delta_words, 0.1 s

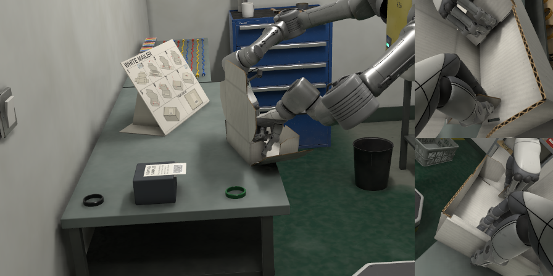R 111 662 1823, 0 100 0, 24 0 -97, 35, tips 14 23 138, 26 74 138, 6 76 138, -12 74 132. L 128 669 1628, -30 93 -22, 62 1 -79, 0, tips 17 -43 133, 18 -55 135, 7 -48 68, -11 -47 60. Base. Camera 1580, -2 35 94, 100 6 0

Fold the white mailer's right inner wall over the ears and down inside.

R up 1 near 1 tipaway 0 close 2t501504495i499502496m501505497r500509499 L down 4 near 1 tipaway 0t505460476i509541473m500500500r500500500 B500500500
